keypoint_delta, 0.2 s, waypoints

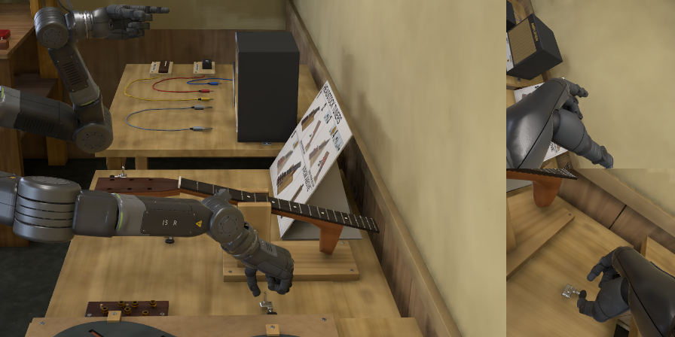R 46 805 1301, -3 98 21, 99 0 16, 19, tips 15 23 124, 16 70 125, 7 43 74, -10 40 65, -21 39 59. L -214 355 1710, 93 -14 -33, -35 -12 -93, 72, tips 15 12 123, 15 -106 124, 6 -44 74, -10 -40 66, -21 -39 60. Base. Camera 865, 1 39 92, 100 -2 0

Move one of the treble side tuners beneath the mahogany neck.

R500503498500495520492496518t500501500i500500500m500500500r500500501l500500500 L500500500502501504499500496t500500500i500500500m500500500r500500500l499500500
